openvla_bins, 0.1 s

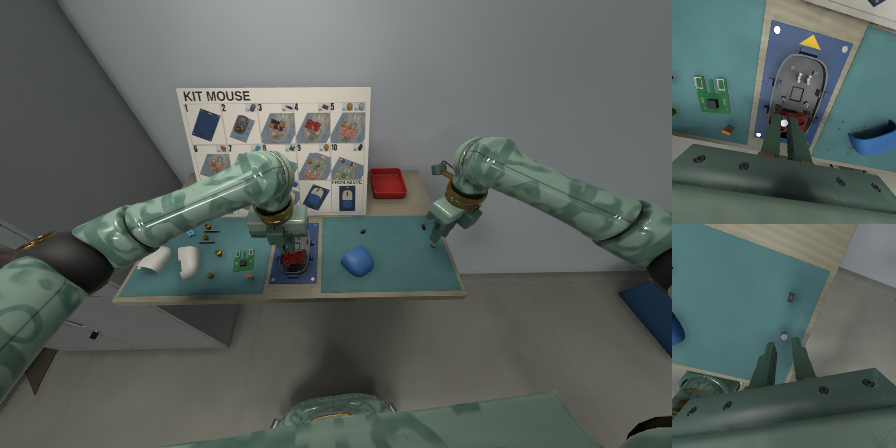R 250 25 542, 0 63 78, 86 -40 33, 22. L -113 55 518, 0 63 78, 100 -2 2, 10. Base. Head -6 51. Camera 487, 0 -63 -77

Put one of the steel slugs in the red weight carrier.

128 128 128 128 128 128 51 128 129 129 128 129 128 18 128 128 128 128 128
